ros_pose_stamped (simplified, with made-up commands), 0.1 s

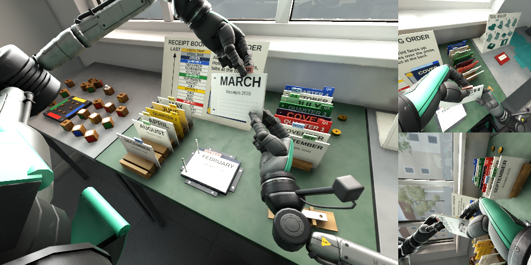R 455 167 976, 35 83 43, 90 -16 -41, 8, tips 16 36 123, 23 58 125, 6 60 125, -10 40 65, -21 39 59. L 498 224 1049, -36 -65 -66, -91 10 40, 0, tips 15 -41 124, 23 -54 126, 6 -55 125, -10 -43 56, -22 -41 51. Base. Head 38 36. Camera 151 54 1241, 52 50 -69, 60 -79 -12
right_pose: {position: {x: 0.4551, y: 0.1674, z: 0.9756}, orientation: {x: -0.499, y: -0.184, z: -0.576, w: 0.621}}
right_gripper: {position: 0.0076}
right_thumb: {thumb_x: 0.0155, thumb_y: 0.0364, thumb_z: 0.1233}
right_index: {index_x: 0.0235, index_y: 0.0585, index_z: 0.1252}
right_middle: {middle_x: 0.0060, middle_y: 0.0596, middle_z: 0.1245}
right_ring: {ring_x: -0.0101, ring_y: 0.0402, ring_z: 0.0652}
right_little: {little_x: -0.0209, little_y: 0.0392, little_z: 0.0590}
left_pose: {position: {x: 0.4977, y: 0.2242, z: 1.0491}, orientation: {x: 0.662, y: -0.628, z: 0.102, w: 0.396}}
left_gripper: {position: 0.0000}
left_thumb: {thumb_x: 0.0146, thumb_y: -0.0408, thumb_z: 0.1243}
left_index: {index_x: 0.0233, index_y: -0.0537, index_z: 0.1260}
left_middle: {middle_x: 0.0060, middle_y: -0.0547, middle_z: 0.1253}
left_ring: {ring_x: -0.0097, ring_y: -0.0430, ring_z: 0.0556}
left_little: {little_x: -0.0218, little_y: -0.0414, little_z: 0.0509}
base: {forward: 0.0000, left: 0.0000, turn_left: 0.000}
head: {pan: 0.663, tilt: 0.623}

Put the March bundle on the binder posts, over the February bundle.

right_pose: {position: {x: 0.4552, y: 0.1681, z: 0.9758}, orientation: {x: -0.499, y: -0.184, z: -0.576, w: 0.621}}
right_gripper: {position: 0.0044}
right_thumb: {thumb_x: 0.0153, thumb_y: 0.0370, thumb_z: 0.1242}
right_index: {index_x: 0.0235, index_y: 0.0540, index_z: 0.1251}
right_middle: {middle_x: 0.0060, middle_y: 0.0561, middle_z: 0.1251}
right_ring: {ring_x: -0.0097, ring_y: 0.0402, ring_z: 0.0664}
right_little: {little_x: -0.0212, little_y: 0.0390, little_z: 0.0591}
left_pose: {position: {x: 0.4976, y: 0.2242, z: 1.0493}, orientation: {x: 0.662, y: -0.627, z: 0.102, w: 0.397}}
left_thumb: {thumb_x: 0.0181, thumb_y: -0.0643, thumb_z: 0.1146}
left_index: {index_x: 0.0213, index_y: -0.0419, index_z: 0.1209}
left_middle: {middle_x: 0.0053, middle_y: -0.0445, middle_z: 0.1202}
left_ring: {ring_x: -0.0098, ring_y: -0.0432, ring_z: 0.0555}
left_little: {little_x: -0.0215, little_y: -0.0415, little_z: 0.0509}
